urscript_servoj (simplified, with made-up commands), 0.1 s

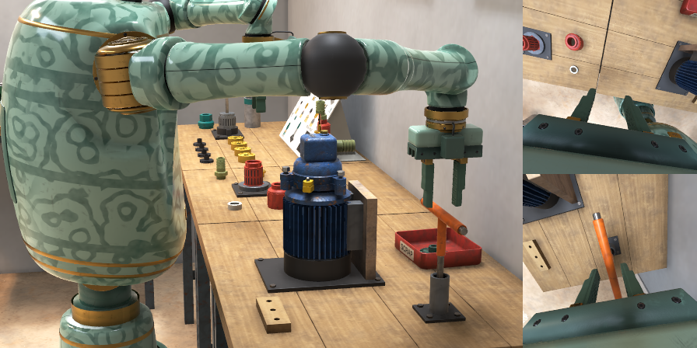R joints 105 37 -103 81 -113 98 -77, 562 -233 203, 0 1 -100, 100 -1 0, 38. L joints 135 78 -116 132 140 -113 90, 343 327 279, 0 -1 -100, -1 -100 1, 49. Torso joints 322. Base. Camera 56 -1556 582, 15 96 -23, 99 -15 -1
right: servoj([1.8268, 0.6455, -1.8021, 1.4093, -1.9676, 1.7172, -1.3473])
right: rq_move(166)
left: servoj([2.3626, 1.3589, -2.0311, 2.3125, 2.4421, -1.9712, 1.5665])
left: rq_move(140)
set_torso([0.322])
set_base([0.000, 0.000, 0.0000])

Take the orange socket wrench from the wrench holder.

right: servoj([1.7573, 0.6410, -1.8036, 1.3961, -1.9833, 1.6486, -1.3249])
right: rq_move(175)
left: servoj([2.3635, 1.3595, -2.0308, 2.3134, 2.4430, -1.9721, 1.5675])
